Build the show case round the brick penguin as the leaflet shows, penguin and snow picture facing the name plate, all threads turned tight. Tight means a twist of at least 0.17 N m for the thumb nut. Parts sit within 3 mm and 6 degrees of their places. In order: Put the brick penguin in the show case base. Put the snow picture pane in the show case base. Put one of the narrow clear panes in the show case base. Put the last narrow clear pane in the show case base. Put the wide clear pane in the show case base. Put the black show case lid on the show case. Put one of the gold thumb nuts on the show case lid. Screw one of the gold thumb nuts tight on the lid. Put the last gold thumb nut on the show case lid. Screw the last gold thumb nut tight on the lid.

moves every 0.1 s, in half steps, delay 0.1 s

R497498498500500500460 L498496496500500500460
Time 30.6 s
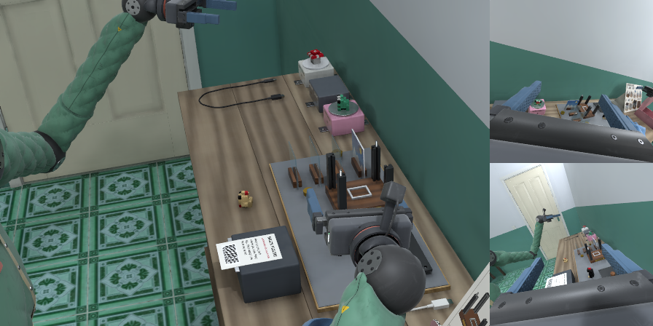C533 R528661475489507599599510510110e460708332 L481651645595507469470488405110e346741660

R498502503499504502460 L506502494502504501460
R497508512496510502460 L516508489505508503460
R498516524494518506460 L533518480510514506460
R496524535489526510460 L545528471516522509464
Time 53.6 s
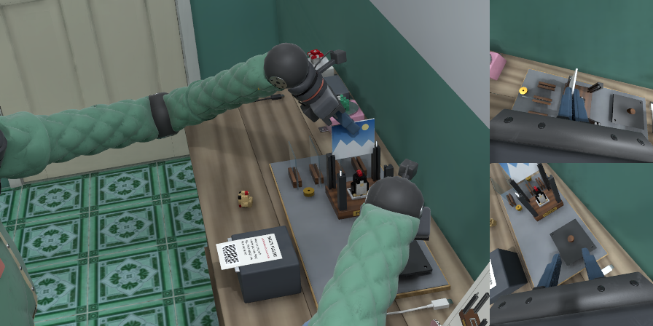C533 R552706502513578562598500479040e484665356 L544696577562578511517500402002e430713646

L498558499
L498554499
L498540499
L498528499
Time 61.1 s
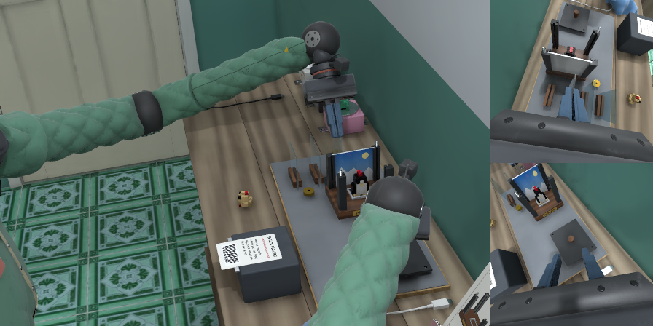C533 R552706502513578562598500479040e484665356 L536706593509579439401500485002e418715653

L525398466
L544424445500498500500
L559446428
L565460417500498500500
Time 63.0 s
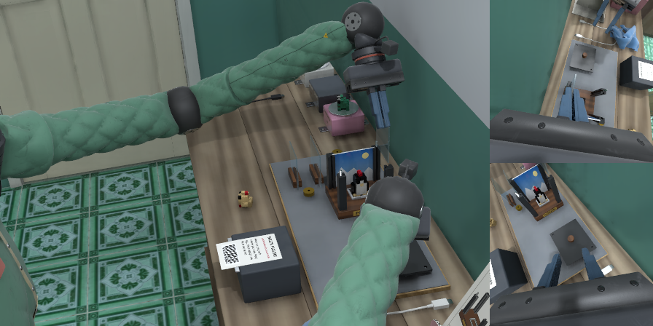C533 R552706502513578562598500479040e484665356 L557690568511579439401500483002e445705635

L497508498
L497518498
L498528499
L498542499
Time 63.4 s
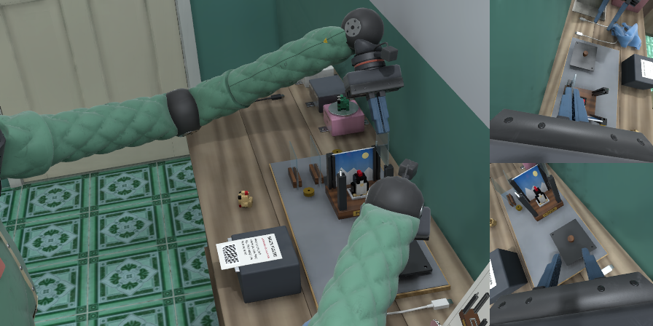C533 R552706502513578562598500479040e484665356 L557694567511579439401500483002e444706636

L498554499
L498558499
L498554499
L498542499
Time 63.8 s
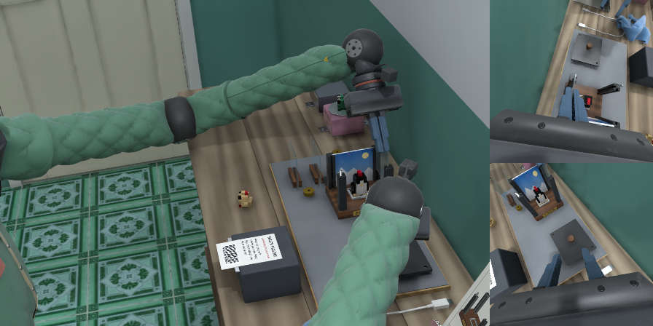C533 R552706502513578562598500479040e484665356 L557706567510579439401500483002e441712636

L498528499
L498514499e506518485
L498506499e508512486
hold
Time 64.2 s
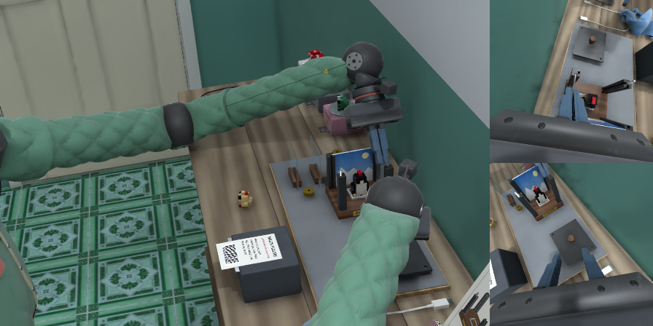C533 R551706502513578562598500479040e484665356 L557711568511579439402500483002e439716636

R500500500 L500502500
hold
hold
L498498499500500500522
hold
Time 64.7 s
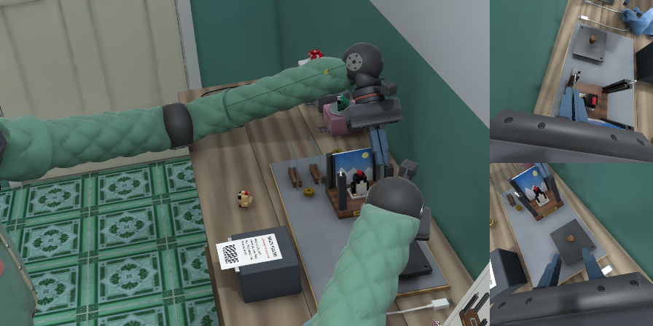C533 R552706502513578562598500479040e484665356 L557712568511579440402500483002e439716636

hold
hold
hold
hold
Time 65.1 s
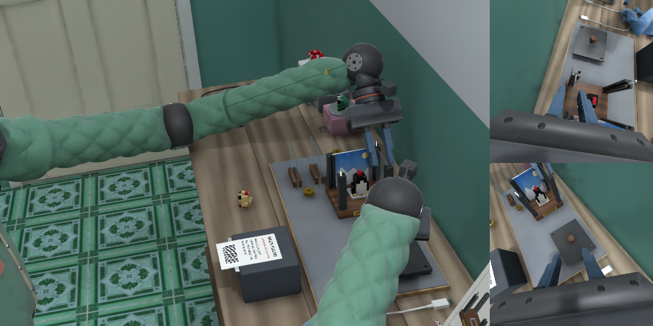C533 R552706502513578562598500479040e484665356 L557712568511579440402500482024e439716636

L498480496
L493462500
L472448516
L445450535
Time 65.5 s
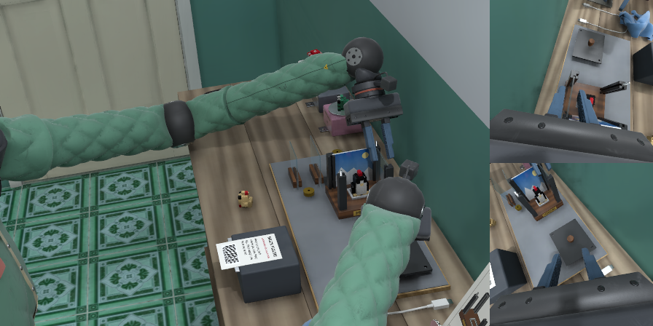C533 R552707502513578562598500479040e484665356 L556708568510579439402500483024e440715636

L423462548500502500500
L414478556
L412488560
L410488559502502501500
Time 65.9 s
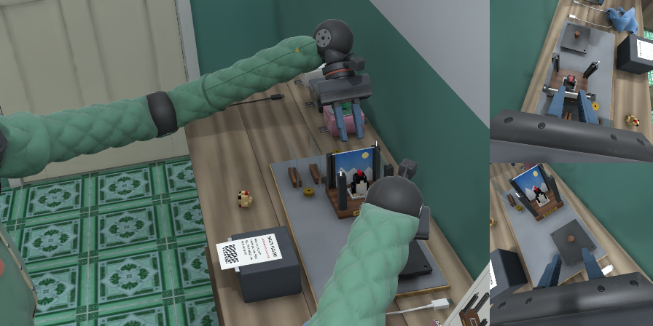C533 R551706502513578562598500479040e484665356 L543701577510579440401500483024e429713647

L411486557
L411488557502502501500
L414494552
L420502546
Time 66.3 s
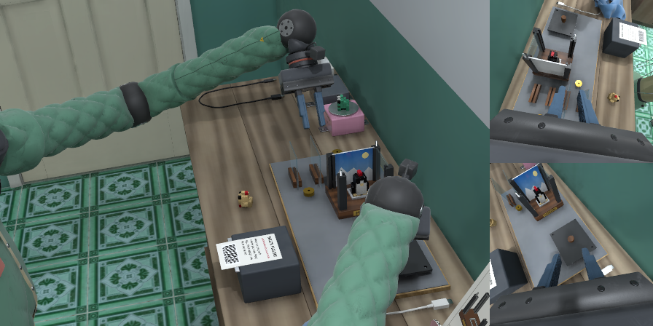C533 R552706502513578562598500479040e484665356 L521699592510580441401500484024e410711659

L441522526499502502500
L464538507
L482536494502502501500
L495524493
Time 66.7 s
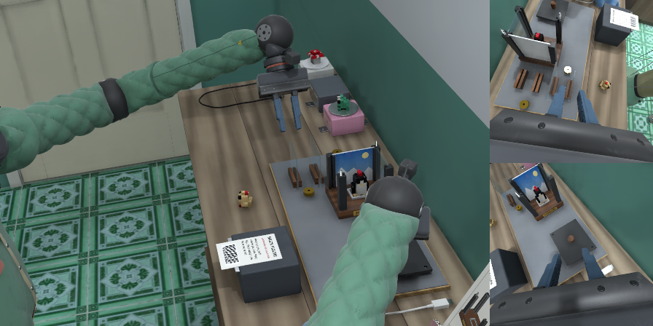C533 R552706502513578562598500479040e484665356 L511705597509580440401500485024e396710666

L499510495
hold
hold
hold
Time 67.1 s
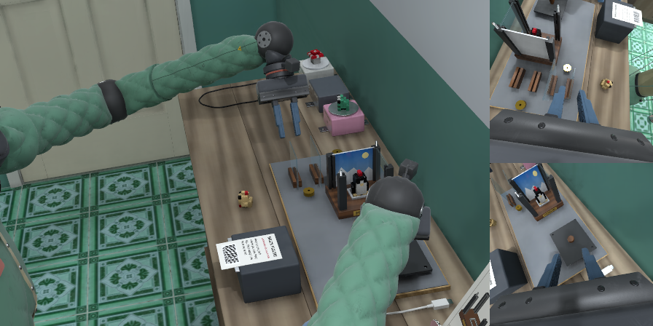C533 R552706502513578562598500479040e484665356 L510708597509580441401500485024e394711666

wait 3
L500508488
L502522480
L503532474
L504534470500502500500
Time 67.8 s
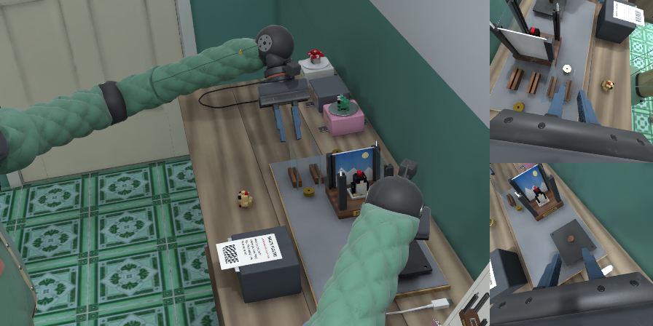C533 R552706502513578562598500479040e484665356 L511710595509580441401500485024e395712665

L502526473
L501516482500500500500
L498506492
L498500496
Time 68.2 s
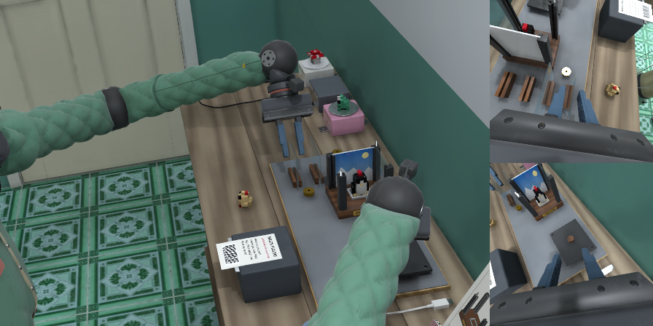C533 R552706502513578562598500479040e484665356 L512717590508580441401500486024e396715664

hold
L499496497500500500476
hold
hold
